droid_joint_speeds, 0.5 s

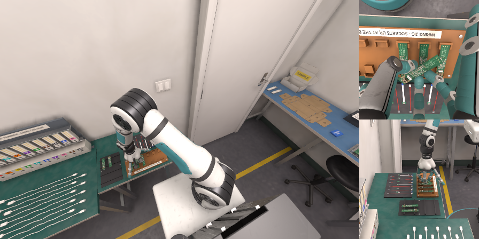R joints -38 46 110 1 23 -2, 441 296 866, 0 1 -100, 78 62 0, 19, tips 0 -17 147, 107 -35 134, 10 14 146, -10 14 146, -102 -33 138. Torso joints 790. Base. Camera 12 159 1731, 58 -26 -77, -40 -92 0

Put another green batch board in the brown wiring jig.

[0.25, -0.04, 0.20, -0.03, -0.14, -1.84, 0.98, 0.000, 0.000, 0.000, 0.000, 0.000, 0.000, 0.000, 0.000, 0.000, 0.000, 0.000, 0.000, 0.000, 0.000, 0.000, 0.000, 0.000, 0.000, 0.000]
